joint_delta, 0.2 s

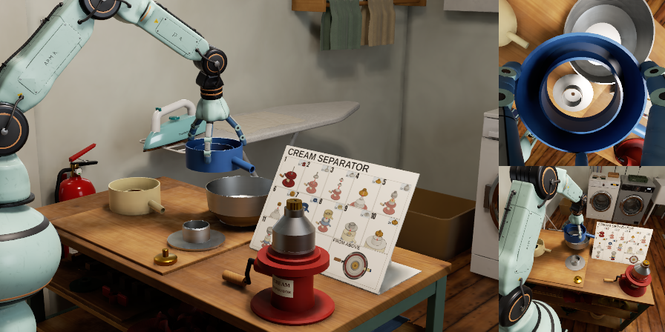R joints 12 31 88 11 50 65, 569 -90 259, 14 10 -99, 11 -99 -8, 142, tips 0 -87 143, 75 42 144, -75 42 143. Torso joints 312. Base. Camera -715 -1511 721, 68 68 -26, 71 -71 0

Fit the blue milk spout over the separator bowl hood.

R552482508505519449500t501519506i472482508m523488508
